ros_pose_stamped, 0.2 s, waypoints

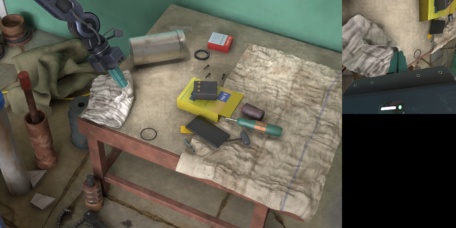R 833 -7 81, 21 -49 -85, 32 -78 53, 2. Camera 172 -1022 1246, 44 51 -74, 76 -65 0
pose: {position: {x: 0.8334, y: -0.0069, z: 0.0806}, orientation: {x: 0.942, y: 0.186, z: 0.056, w: 0.272}}
gripper: {position: 0.0017}

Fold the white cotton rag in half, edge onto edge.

pose: {position: {x: 0.8384, y: -0.0189, z: 0.0855}, orientation: {x: 0.943, y: 0.184, z: 0.056, w: 0.273}}
gripper: {position: 0.0016}
